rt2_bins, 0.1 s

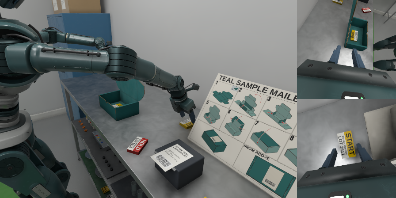R 660 -342 44, 45 -1 -89, -1 -100 0, 62. L 522 192 188, 2 -74 -67, -100 -3 0, 36. Base. Camera 78 -884 474, 51 76 -40, 83 -56 -1

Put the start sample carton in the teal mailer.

0 131 128 122 128 128 129 113 128 128 128 128 128 128 172 128 128 128
